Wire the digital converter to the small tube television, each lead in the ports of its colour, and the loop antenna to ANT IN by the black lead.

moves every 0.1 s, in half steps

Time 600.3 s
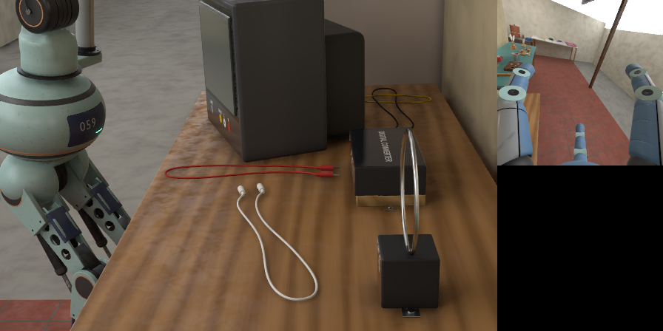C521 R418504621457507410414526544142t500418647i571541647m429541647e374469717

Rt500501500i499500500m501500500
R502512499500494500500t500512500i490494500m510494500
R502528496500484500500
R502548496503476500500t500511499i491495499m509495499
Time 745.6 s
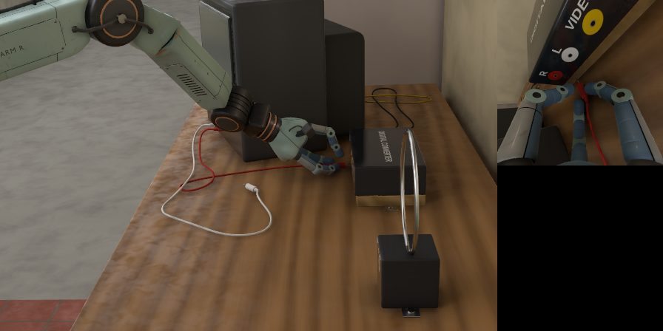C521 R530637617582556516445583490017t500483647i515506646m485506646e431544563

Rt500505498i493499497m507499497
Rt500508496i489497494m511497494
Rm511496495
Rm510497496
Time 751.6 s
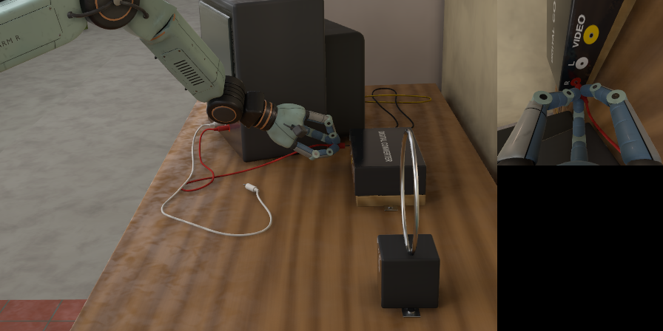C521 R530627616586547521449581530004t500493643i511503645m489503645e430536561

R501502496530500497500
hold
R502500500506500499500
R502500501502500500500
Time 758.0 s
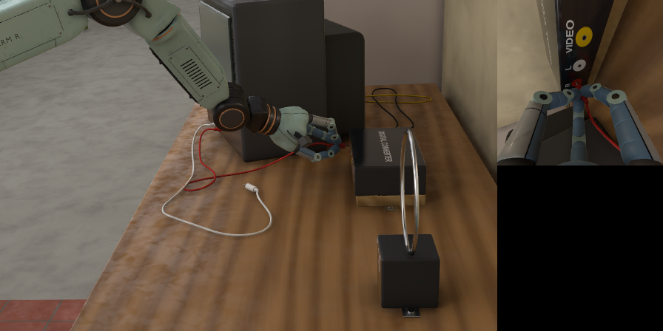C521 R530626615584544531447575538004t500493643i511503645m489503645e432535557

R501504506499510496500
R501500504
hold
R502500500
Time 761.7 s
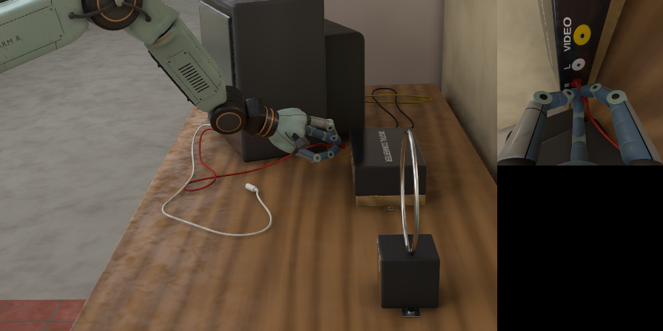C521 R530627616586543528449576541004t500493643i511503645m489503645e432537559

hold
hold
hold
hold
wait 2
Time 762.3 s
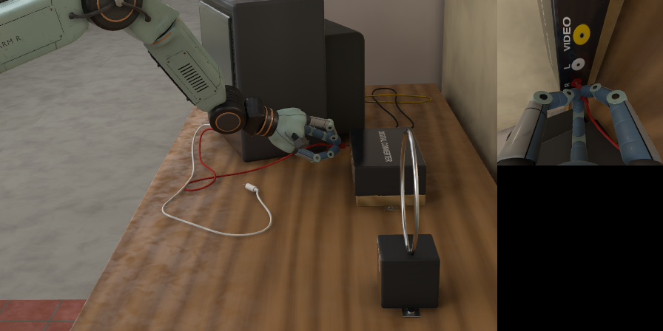C521 R530627616586543527450576541004t500493643i511503645m489503645e431537559

R503500503500510500500
R504500507500518500500
R504498507499516506500
R503496503501508512500
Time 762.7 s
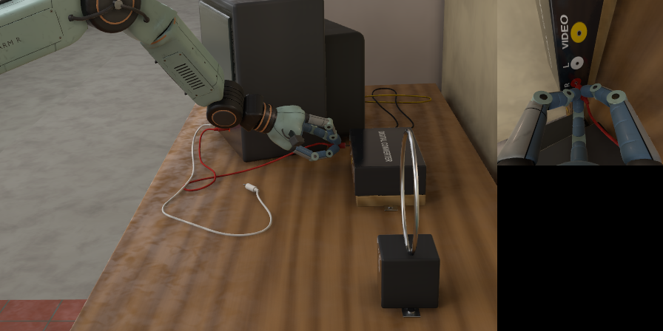C521 R530627616588544519452575545004t500493643i511503645m489503645e430538562

R503494497501496512500
R504496493502484508500
R504498491500480502500
R504502491501478496500
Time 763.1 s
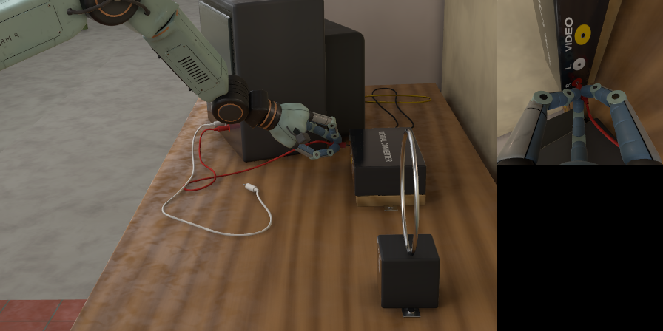C521 R531626616583548528444572540004t500493643i510504645m489503645e431535558

R503506493500482490500
R501508496499488486500
R500508500500498484500
R500508502500506484500
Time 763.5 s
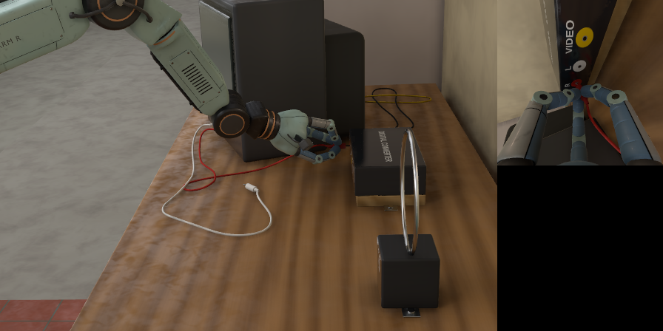C521 R530627615586540532450578537004t500493643i510503645m489503645e433536557

R501506506499514486500
R502504508500518490500
R502502510501520498500
R502498510501522504500
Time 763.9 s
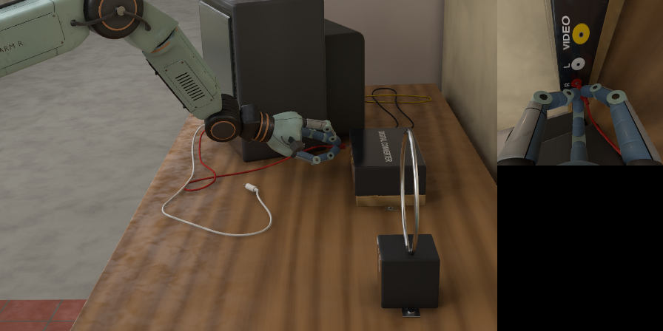C521 R530628616591536523458580542004t500493643i510504645m489503645e431541562

R504496507502518510500
R505496505504512516500
R504492501502502518500
R505492497502494516500
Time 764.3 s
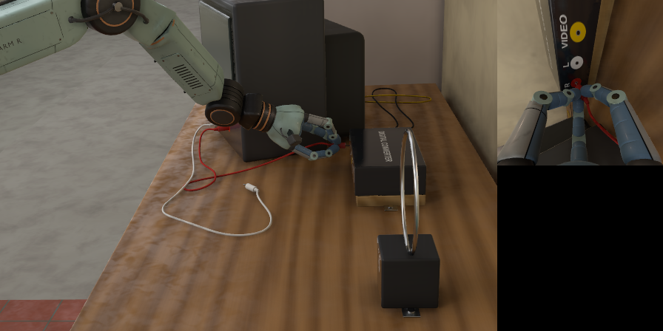C521 R530627617588545516453575547004t500493643i511503645m489503645e429539563

R505494495503486512500
R504496493502480508500
R504500491500478502500
R502502491499480496500t500502500m509498496
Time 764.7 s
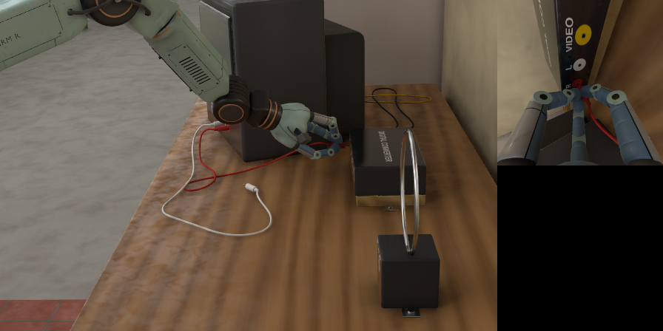C521 R531626615583548528444572540003t500493643i510504645m490502645e431535558

R501506494500486490500t500496503i498501500m502502500
R500508498501496487500
R499506504500504492500
R497502507499510496500t500502499i495498497m505499497
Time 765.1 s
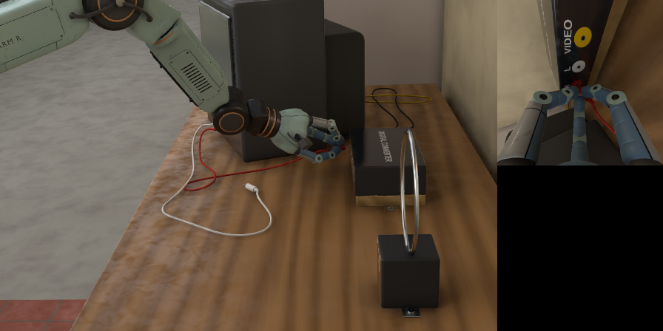C521 R531627615586543529448576539005t500489646i510505645m491504645e432537558

Rt500505497i491496495m508497495
Rt500506497i491495495m509496496
hold
Rt500498502i503502503m498502503
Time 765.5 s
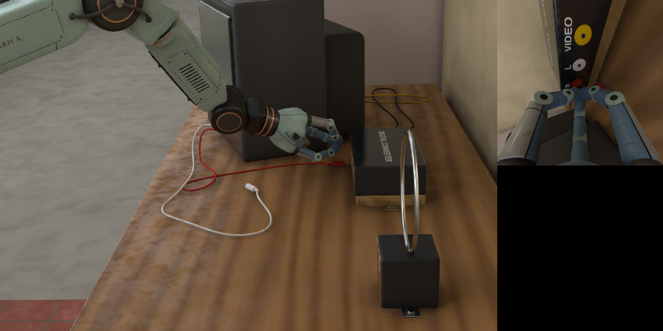C521 R531627616586542527450576540000t500491644i507503644m494503644e431537559

R498500499498500500500t500497502i503502502m496503502
R487498499492498502500t500495502i505503502m494504502
R477494499484496502500t500491501i508505501m492505501
R469494499476494502500t500490500i509506501m491505501
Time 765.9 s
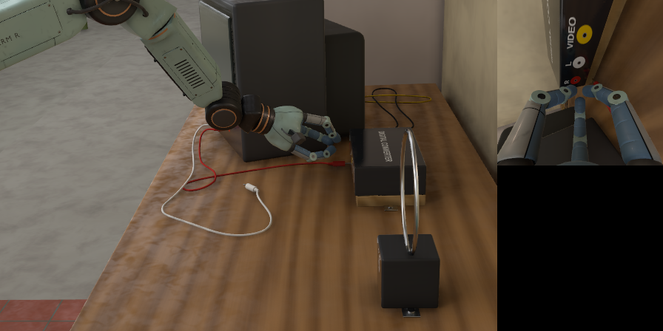C521 R527626615585545525448579533014t500484647i513507646m487507646e430535559

R463500499468492505500t500492500i508505501m493504501
R463504501466492506500i505503500
R467508502468494503500
R470510503467494502500
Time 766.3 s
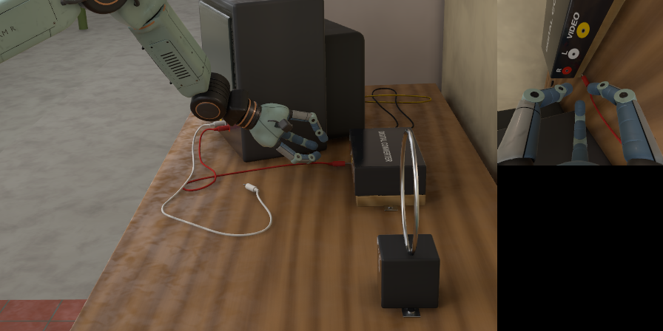C521 R520628615583553518445583510027t500478647i519511646m482510647e427530561

R472512503467494502500
R478512503474494502500
R484510504480496501500
R492504502488498501500
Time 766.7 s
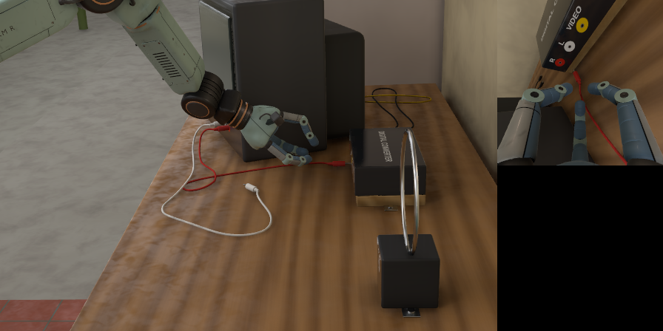C521 R515630615582556511444583493027t500478647i519511646m482510647e425530564

R496502501
hold
hold
R526502506
R554504510500502498500
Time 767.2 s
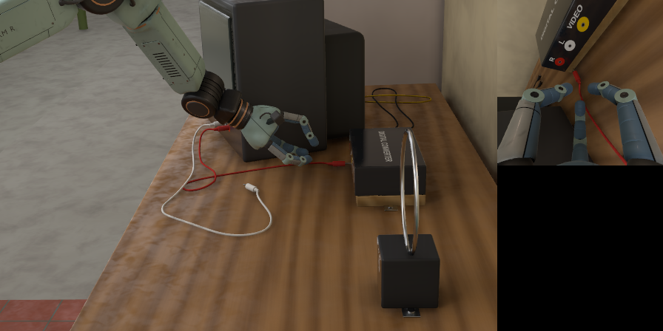C521 R517630616582556511444583493027t500478647i519511646m482510647e425532565

R565510513
R565510513502502500500
R547514509
R526520504
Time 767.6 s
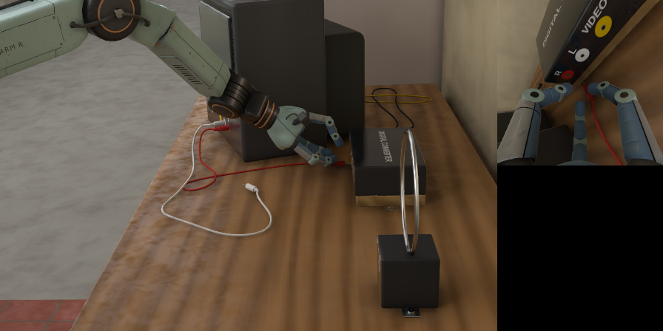C521 R529632618582556510444583494028t500478647i519511646m482510647e429543565

R511522502
R504522501
R500514500
hold
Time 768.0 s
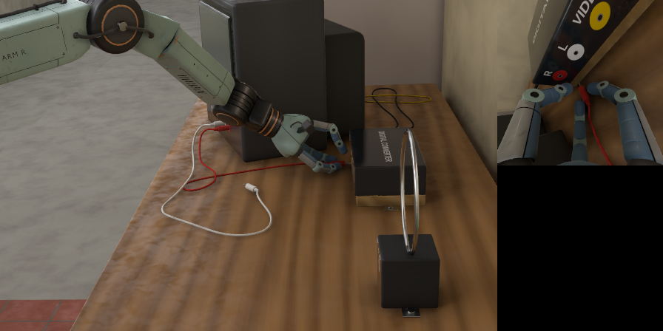C521 R531636619582556510444583494027t500478647i519510646m482510647e430548566

Rm499502500
Ri500502501
R500504500
R500506502m499503500
R502508501i500503501
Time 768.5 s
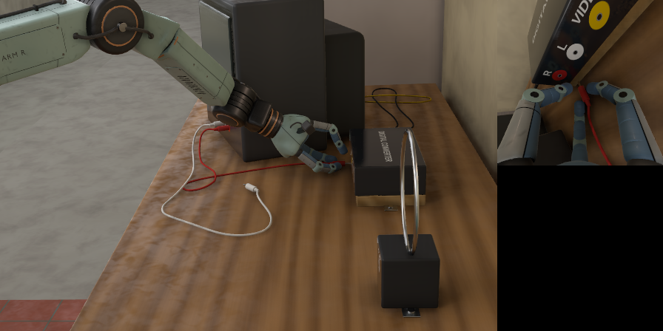C521 R531637619583556510445583494026t500478647i519509646m482509646e430548566

hold
Ri500505501m498504501
Rt500506500i495501501m503501501
Rt500512500i490497501m508497501
Rm509496501
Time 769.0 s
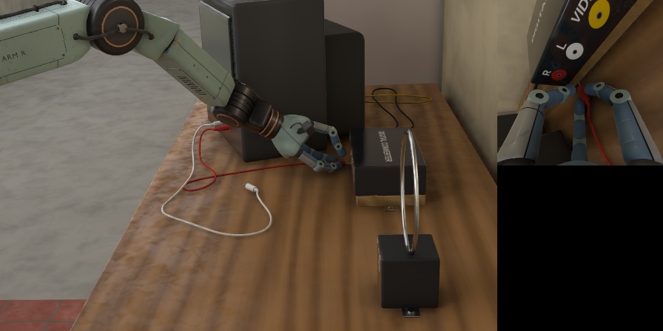C521 R531637619582556510445583494018t500483647i515507647m484508646e430548566

Rt500503498i495499498m503500499
Rt500505497i492497495m507498496
Rt500506496i489495493m511496494
hold
